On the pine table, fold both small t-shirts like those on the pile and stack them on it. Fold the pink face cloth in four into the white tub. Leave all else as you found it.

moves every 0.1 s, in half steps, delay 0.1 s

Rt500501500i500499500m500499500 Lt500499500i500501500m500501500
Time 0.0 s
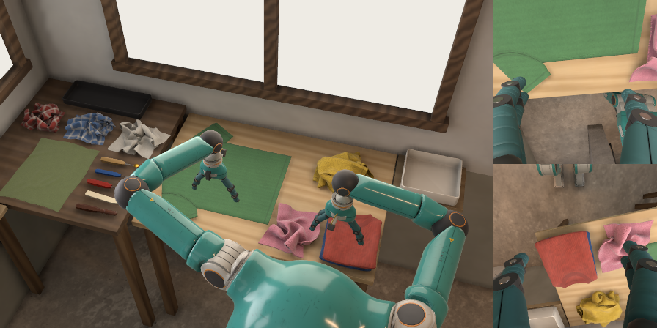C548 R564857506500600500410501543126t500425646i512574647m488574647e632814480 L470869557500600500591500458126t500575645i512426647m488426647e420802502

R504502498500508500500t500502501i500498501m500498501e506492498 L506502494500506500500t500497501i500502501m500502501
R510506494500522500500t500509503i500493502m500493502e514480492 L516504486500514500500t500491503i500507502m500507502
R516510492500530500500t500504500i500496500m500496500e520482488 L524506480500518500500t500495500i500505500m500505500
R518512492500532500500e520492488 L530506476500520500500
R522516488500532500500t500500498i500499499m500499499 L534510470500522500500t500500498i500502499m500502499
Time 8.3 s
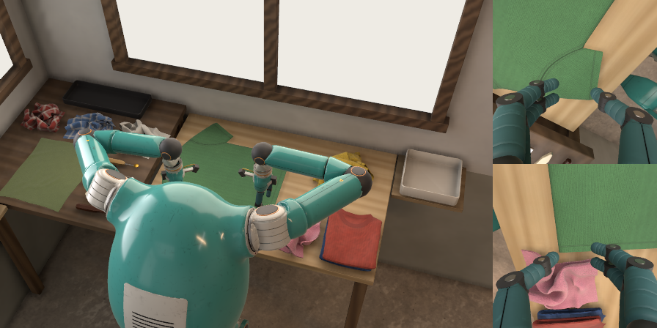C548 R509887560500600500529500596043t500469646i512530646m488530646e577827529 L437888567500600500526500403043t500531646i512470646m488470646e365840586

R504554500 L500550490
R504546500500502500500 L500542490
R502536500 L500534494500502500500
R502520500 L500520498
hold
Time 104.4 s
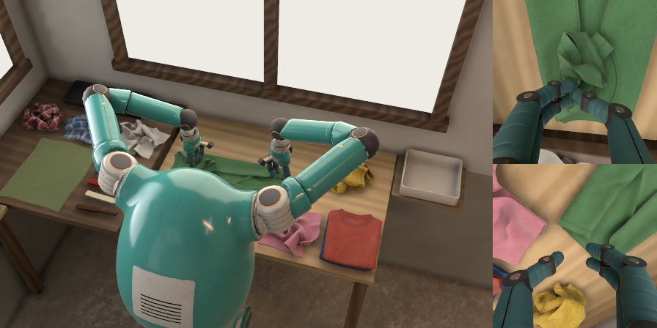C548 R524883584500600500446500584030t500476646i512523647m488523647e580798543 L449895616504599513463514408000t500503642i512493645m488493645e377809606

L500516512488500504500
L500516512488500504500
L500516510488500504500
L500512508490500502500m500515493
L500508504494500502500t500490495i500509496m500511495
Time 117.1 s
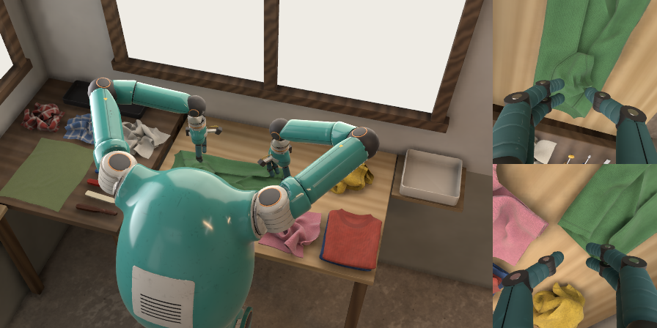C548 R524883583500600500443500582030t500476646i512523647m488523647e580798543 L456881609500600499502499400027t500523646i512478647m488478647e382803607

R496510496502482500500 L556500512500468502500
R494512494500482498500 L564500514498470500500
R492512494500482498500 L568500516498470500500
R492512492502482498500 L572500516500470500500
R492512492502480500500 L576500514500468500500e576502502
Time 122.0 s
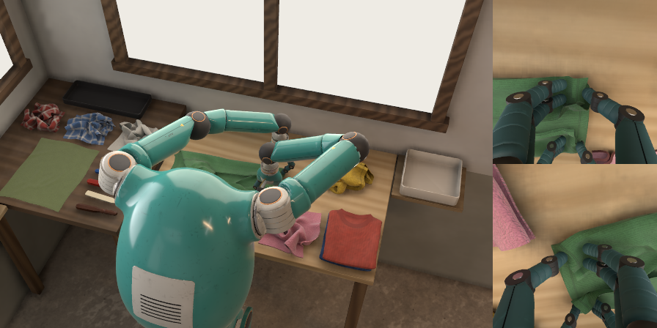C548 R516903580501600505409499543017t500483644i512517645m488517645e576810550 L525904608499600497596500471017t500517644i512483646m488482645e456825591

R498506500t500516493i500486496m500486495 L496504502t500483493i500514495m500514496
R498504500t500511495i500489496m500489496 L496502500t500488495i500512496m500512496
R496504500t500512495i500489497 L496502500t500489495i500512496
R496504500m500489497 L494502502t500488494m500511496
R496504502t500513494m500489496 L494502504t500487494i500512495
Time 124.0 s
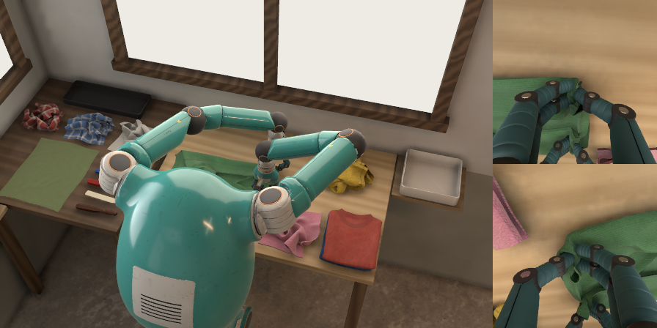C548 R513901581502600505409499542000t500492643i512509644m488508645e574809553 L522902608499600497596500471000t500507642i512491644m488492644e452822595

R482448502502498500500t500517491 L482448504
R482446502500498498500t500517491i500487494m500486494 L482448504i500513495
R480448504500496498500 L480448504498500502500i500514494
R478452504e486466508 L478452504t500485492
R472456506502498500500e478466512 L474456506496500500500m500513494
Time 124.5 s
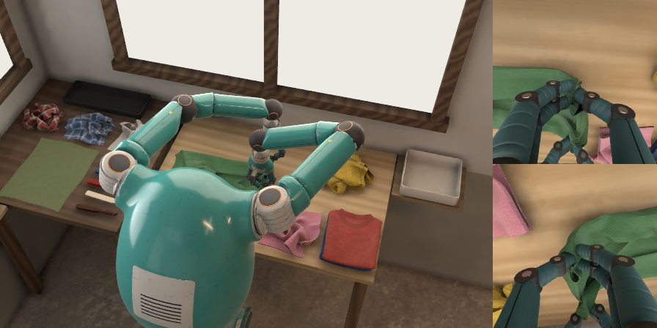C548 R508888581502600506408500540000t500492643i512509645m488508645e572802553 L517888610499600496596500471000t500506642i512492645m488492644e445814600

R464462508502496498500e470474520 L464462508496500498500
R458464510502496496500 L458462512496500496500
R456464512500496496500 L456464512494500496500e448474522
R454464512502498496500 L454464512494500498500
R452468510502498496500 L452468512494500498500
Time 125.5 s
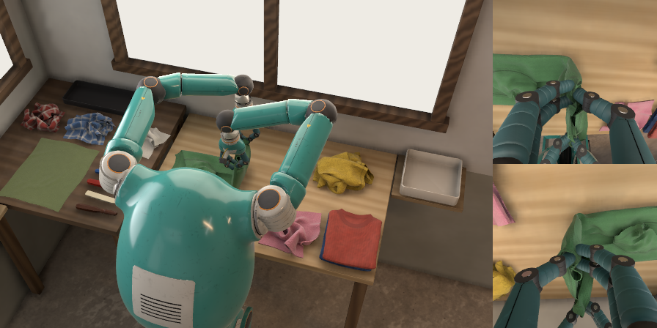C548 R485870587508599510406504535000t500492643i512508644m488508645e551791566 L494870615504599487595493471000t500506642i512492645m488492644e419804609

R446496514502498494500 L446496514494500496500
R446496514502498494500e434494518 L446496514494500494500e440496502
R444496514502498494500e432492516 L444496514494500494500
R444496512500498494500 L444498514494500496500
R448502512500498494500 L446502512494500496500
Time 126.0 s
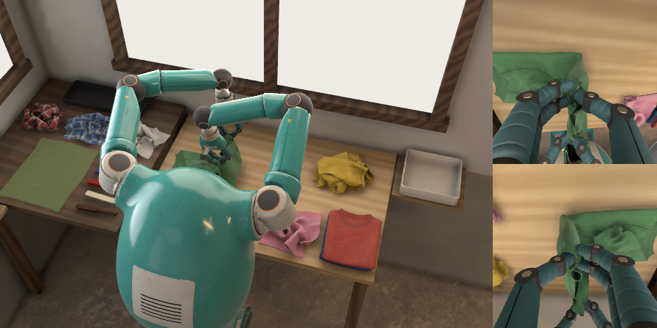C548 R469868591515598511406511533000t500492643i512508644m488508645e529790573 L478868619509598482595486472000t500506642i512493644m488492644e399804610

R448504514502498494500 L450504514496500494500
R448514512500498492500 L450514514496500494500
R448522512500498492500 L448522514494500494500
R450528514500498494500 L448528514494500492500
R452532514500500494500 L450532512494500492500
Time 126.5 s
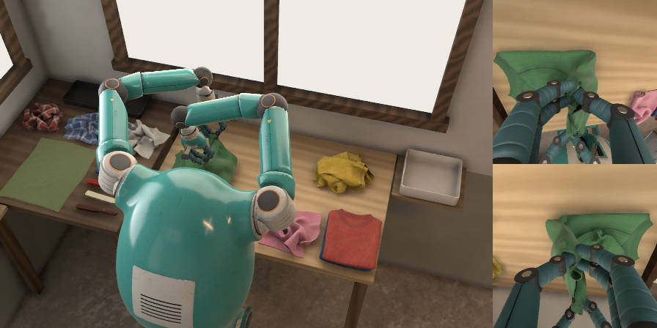C548 R457871594521597511407517532000t500492643i512508644m488508645e515793574 L466871623514597478594480473000t500506642i512493644m488492644e388806609

R452534512500500494500 L452532512494498494500
R454532510502498494500e436522494 L454532512496498494500
R458532510502498494500e438522492 L458532512496500492500
R462534510500500496500e446528492 L464536510496500492500e472512490
R470540508500500496500 L470540508496500494500
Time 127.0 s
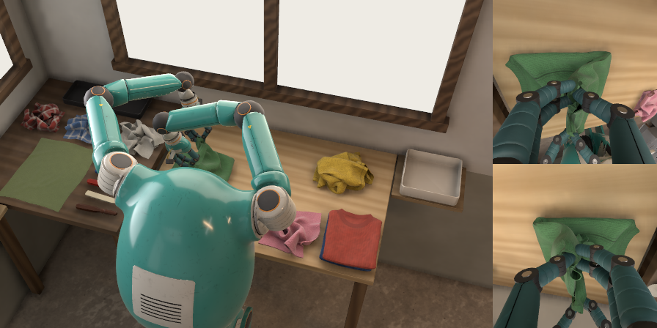C548 R443880598527596511408523531000t500492643i512508644m488508645e495802573 L452880626521594473592472474000t500506642i512493644m488492644e375812606

R474540508500500496500 L474538508498500496500
R474542506500500496500 L474542506498500496500
R474540504500500496500 L474542508498498494500
R476538504502500494500 L476538506496498494500
R482534504502500494500 L480532506498500494500
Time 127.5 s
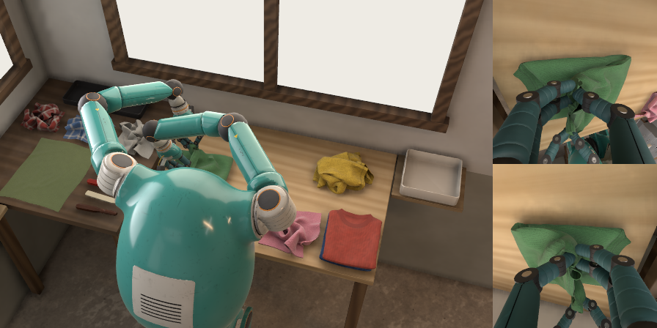C548 R436891600531594511409527531000t500492643i512508644m488508645e483812570 L445891628526592470591466476000t500506642i512493644m488492644e370818604

R486526504500500496500 L486524504498500496500
R492514504 L492514502
hold
hold
hold
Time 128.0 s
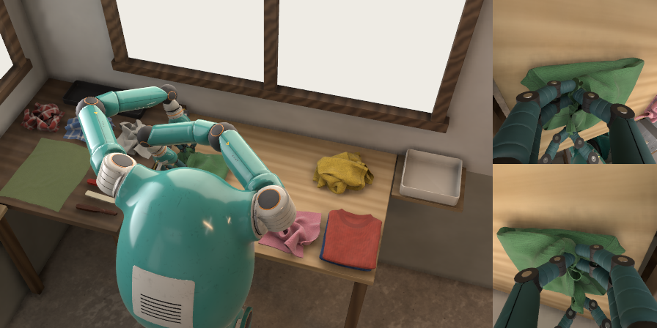C548 R434896600534594511410529531000t500492643i512508644m488508645e479816568 L442896629528591469590464476000t500506642i512493644m488492644e369820603

hold
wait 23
R494502500 L496502502
R488504500500500502500 L492504504
R484506502500500504500 L486506506502500502500
R484506504500500504500 L484506508502500504500
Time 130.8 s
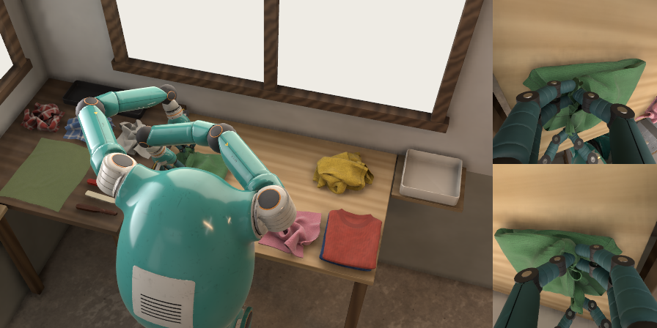C548 R432896600533594511409528531000t500492643i512508644m488508645e478816567 L441896629528591469590464476000t500506642i512493644m488492644e369820603

R482506502500500504500 L482508508502500504500
R482506502500500504500 L482508508502500504500
R484506504500500504500 L484506506
R486506502 L488504506502500502500
R492504502500500502500 L494502504502500502500
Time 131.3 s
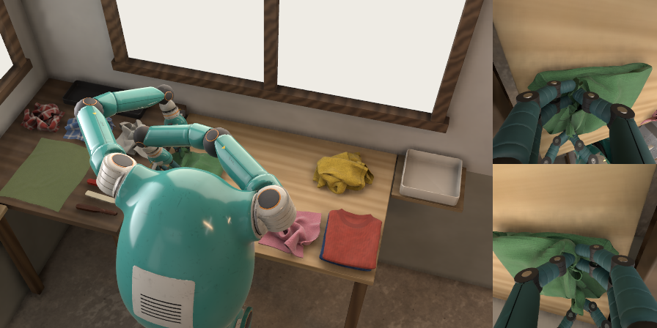C548 R428898601529595511408525531000t500492643i512508644m488508645e475819565 L437898631525592471591467476000t500506642i512493644m488492644e368820602

hold
hold
hold
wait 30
R500500500500500502500 L500500500502500504500
R500500500500500506500t500515492i500489496m500488495 L500500500504500506500t500488494i500511495m500511495
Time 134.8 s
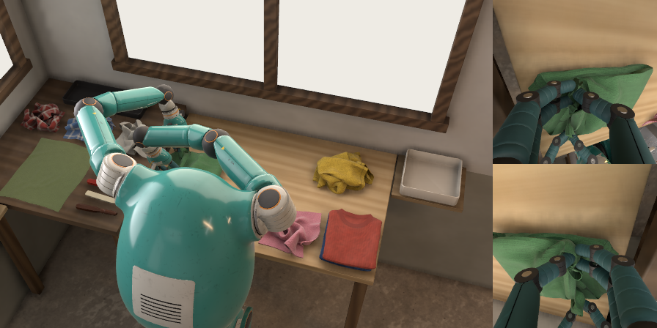C548 R427898601528595511408524531000t500492643i512508644m488508645e474819565 L436898632524593472592469475000t500506642i512493644m488492644e368820602

R502498500498500508500t500510495i500493498m500492497 L500500500506502508500t500493497i500507498m500507498
R502498500498500508500t500499500i500502501m500501500 L500500500506502508500t500503501i500498500m500498500
R500500500500500508500t500492502i500507502m500508502 L502500500506500508500t500511503i500492502m500492502
R500500500500500508500t500491502i500508501 L500500500506500508500t500511503i500491502m500492502
R500500500498498506500t500487502i500511501m500511501e512488506 L500500498506500508500t500514503i500489502m500489502
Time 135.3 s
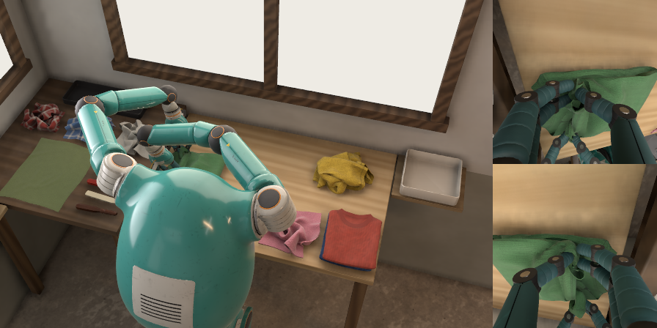C548 R427898601522597510407518531007t500488644i512512646m488512646e479818567 L436898632518596477593476473006t500512644i512489645m488488646e369818603

R498500502498498508500t500493501i500506500m500506500e512490506 L500500498506500508500t500507502i500493501m500494501
R494498504500500510500t500497500 L494500500508500512500t500503500i500496500
R490500506498500512500 L488500502510500514500
R486500508498500514500 L484500502512502514500
R482500508498500514500 L480500502512502514500
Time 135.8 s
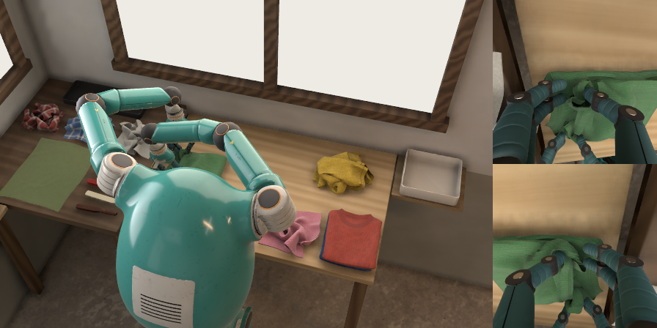C548 R425898602513599509405510530022t500480645i512519646m488519646e482817569 L434898632508598484595488472022t500520645i512481647m488481647e370816603

R484500506500500514500 L482500504512500514500
R486498506500500514500 L486498502512500512500e502482502
R492486504 L492486502508500508500
R498472500 L498470502
R500460498 L500458502
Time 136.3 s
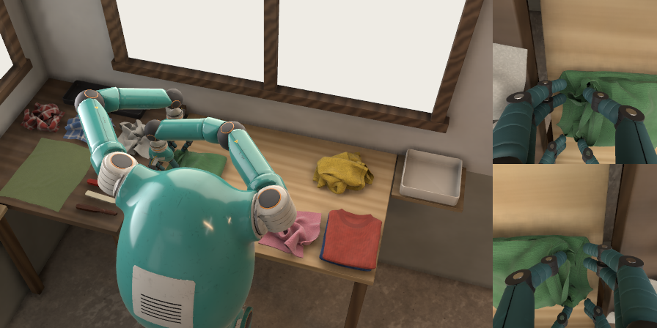C548 R422896604503600509405500530022t500480645i512519646m488519646e486818571 L431896633498600493596500471022t500520645i512481647m488481647e370812604

R500456498 L500456500
R498458498 L500458500
R502466498t500499500i500501500m500501500 L504466500t500501500i500499500
R512480496498500502500 L514480496
R524492492t500498500i500502500m500502500e530484510 L526494494t500502500i500498500m500498499
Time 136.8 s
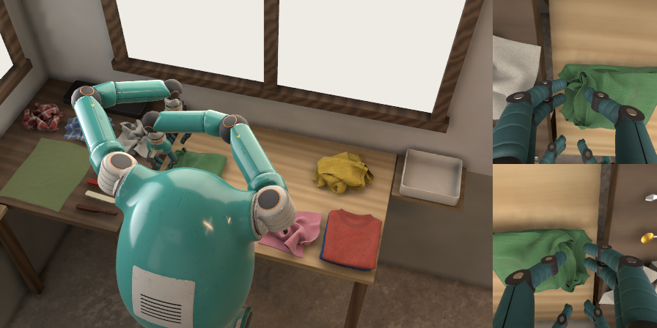C548 R422886603503600508405500530023t500479645i512520646m488520646e489811572 L432886633498600493596500471023t500521645i512480647m488481647e369807603

R536500488e540484512 L536500490i500499500
R544500488t500498500i500502500m500502500e550484512 L544500488t500502500i500498500m500498500
R552502484498500500500 L550502484
R554500484t500498500i500502500m500502500 L554500484502500500500t500502500i500498500m500498500
R558500484498500500500 L558500482
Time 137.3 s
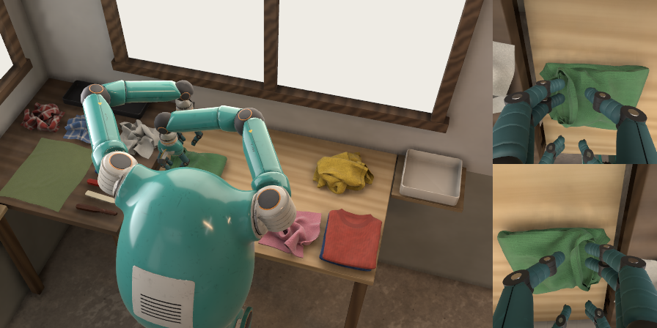C548 R433886599502600507405500530027t500477645i512522646m488522647e499807575 L442886630498600494596500471027t500523645i512478647m488479647e375808606

R560500482498500500500t500498500i500502500m500502500 L558500482t500502500i500498500m500498500
R558500482 L558500482m500498500
R556500484498500500500t500498500i500502500m500502500e554486502 L556500484t500502500i500498500m500498500e544500510
R552500484e550486500 L552500484502500498500m500498500
R546500486498500500500t500498500i500502500m500502500e544490498 L546500486t500502500i500498500m500498500
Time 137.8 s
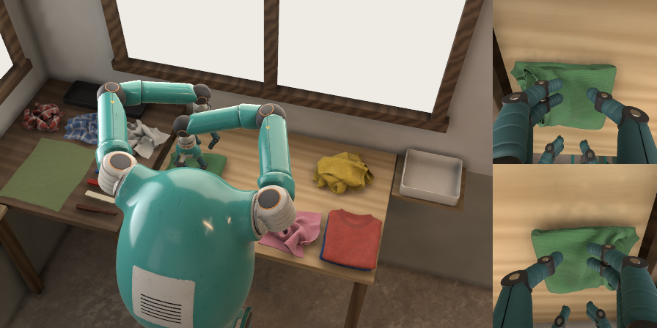C548 R448886595502600506405500530032t500475645i512524646m488524647e516805576 L458886625498600494596500471032t500525645i512476647m488476646e387810609

R538500488 L540500488
R530500492498500500500 L532498492
R518502494 L516502494
hold
hold
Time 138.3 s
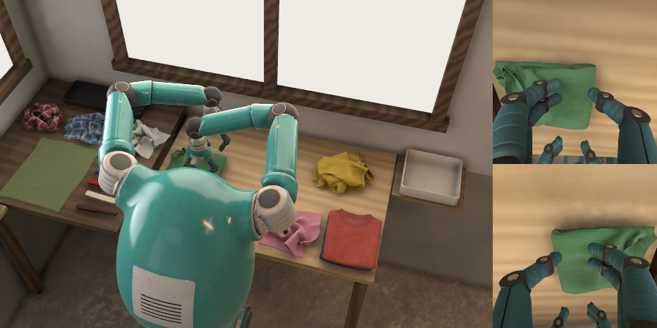C548 R456886592501600505405500530035t500473645i512526646m488526647e525803576 L466886622498600495596500470035t500527645i512474647m488474647e395810611

hold
hold
R502500500 L502500502498516498500
R502500498502500498500t500501500m500499500 L504500504498530498500t500499500i500501500m500501500
R504502498504500498500 L506502504498536498500
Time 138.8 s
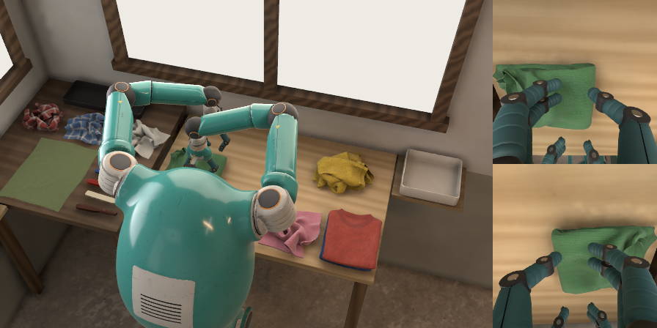C548 R457886592502600506405500530035t500473645i512526646m488526647e525803576 L466885623499600494592499460035t500527645i512474647m488474647e395811611

R504502496 L506502506496538498500
R504502496504500500500i500499500 L506500506496538496500
R504502496i500499500 L508500506498538496500i500501500
R506504496502500498500 L508500508498536498500
R506504496502500498500 L510502508496536498500e512500500
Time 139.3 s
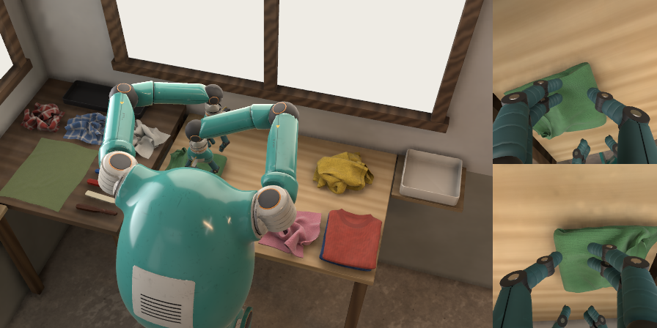C548 R458886591502600508405500530034t500474645i512525646m488525647e525802575 L468886624499600492575496434033t500526645i512475647m488475646e396812611

R506502496504500500500t500504499i500498499m500497499 L510502510496538496500t500499500m500501500e514498502
R506502496504500500500t500501500i500501500m500499500 L510500510498538496500i500501500
R508504496504500498500t500503500i500498500m500497500 L510502508498536498500t500496499i500503499m500503499
R506502496t500500501i500499501m500500501 L510500508498536498500t500500501i500501500m500500501
R506504496502500500500t500503500i500498500m500498500 L510502508496538496500t500500501m500501500
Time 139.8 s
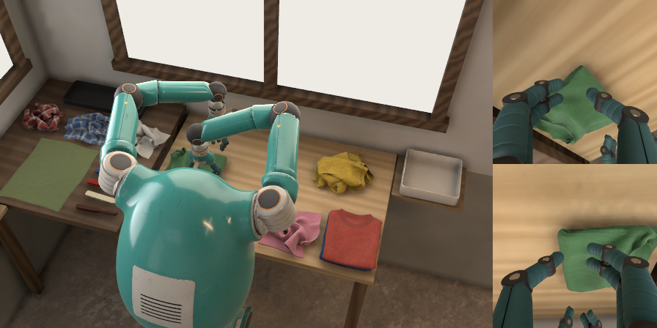C548 R459887590504599512404500530030t500476645i512524646m488523646e526802575 L470886627498599490548492413030t500524645i512477646m488477646e400813611

R506504496502500500500t500499500i500501500m500499500 L510502508496538496500t500501500
R506504496504500498500t500499500i500499500m500500499 L510502508498536498500t500499500
R506502496t500499500m500501500 L510500506498536498500i500501500m500501500
R504502496502500500500m500501500 L508500506498538496500
R504502496504500500500 L508502506496538496500t500499500
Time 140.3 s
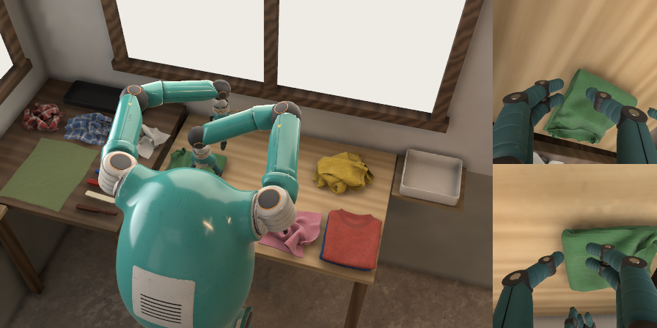C548 R461888589504599514404500530029t500476645i512523646m488523646e527802575 L473886629497599488515488402029t500524646i512477647m488477646e404815611

R504502496t500501500m500499500 L508502506496536498500
R502500498502500498500 L508502504498536498500
L504502502498536496500e508496498
R500500500 L502502498498536494500
L504502498498538494500
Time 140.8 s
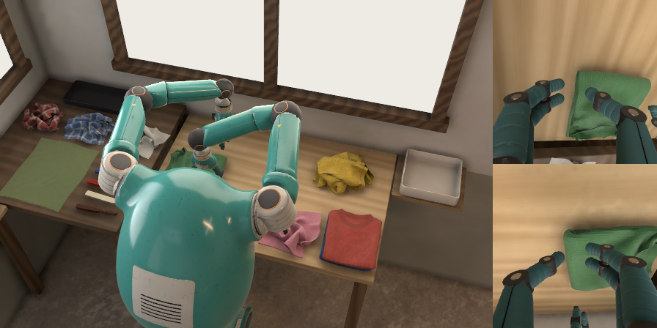C548 R462888589505599516404500530028t500477645i512522646m488522646e527801575 L475887629496599486477486404028t500523646i512478647m488478647e408815611

L504506496498538496500
L504502498498536494500
R500500500 L502502498498536494500
L500504498498536494500
L502504496496536496500
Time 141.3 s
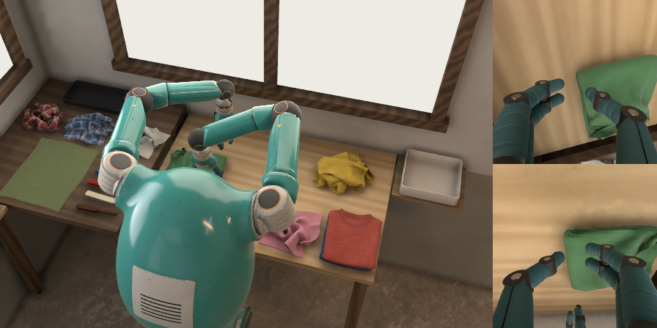C548 R462888589505599516404500530028t500477645i512522646m488522646e527801575 L475888629496599486448486416028t500523646i512478647m488478647e408817611

L502504498496536496500
L504504498498536494500
L502504496498536494500
L502502496498538494500e504498500
L502504496498538494500
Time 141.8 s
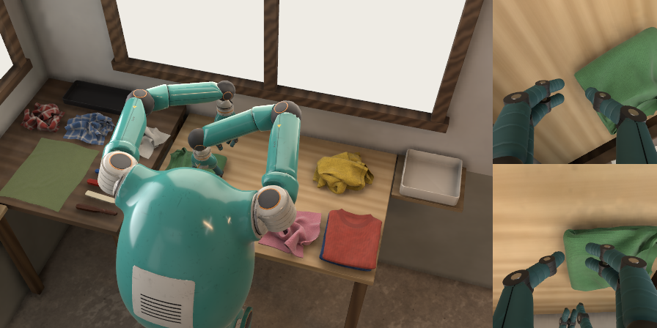C548 R462888589505599516404500530028t500477645i512522646m488522646e527801575 L476889628496599484422487439028t500523646i512478647m488478647e409819611

L504504498498536496500
L502506496498536496500
L502502498498536494500
L500504498496536494500
L500504496496536496500
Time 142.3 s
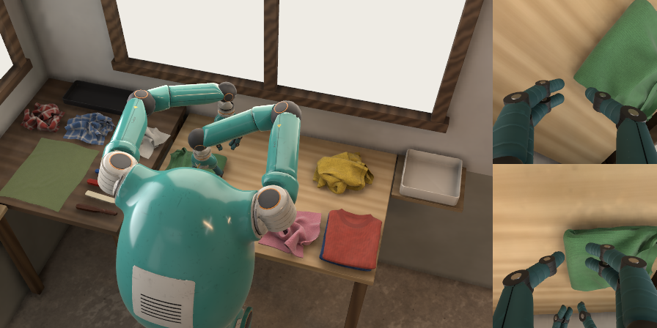C548 R462888589505599516404500530028t500477645i512522646m488522646e527801575 L477890627496599484404491473028t500523646i512478647m488478647e410820610

L502504496498536496500
L502504496498536494500
R502502500502500502500 L500504494498528498500e504496502
R504504502502500506500 L500504490500520502500
R508506502502500506500 L500502488500516504500
